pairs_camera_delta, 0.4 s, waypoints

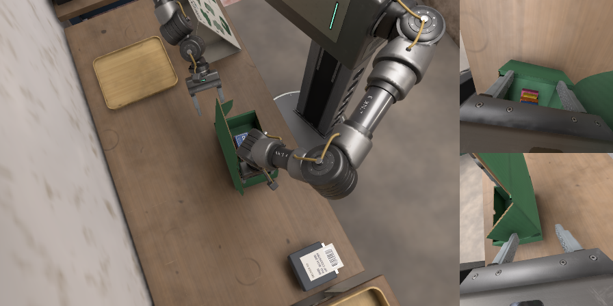R -63 -153 1300, 26 86 43, -95 31 -5, 75. L 93 74 1279, 6 34 94, -95 31 -5, 88. Base. Camera 1325, -6 -34 -94

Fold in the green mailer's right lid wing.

R: position x=+15 y=+53 z=-19 rotation rx=-14.3 ry=+4.7 rz=-0.7 grip=-54 | L: position x=+1 y=+2 z=+6 rotation rx=+0.1 ry=+0.1 rz=-0.3 grip=+1 | base forward=+0 left=+0 turn_left=+0.0
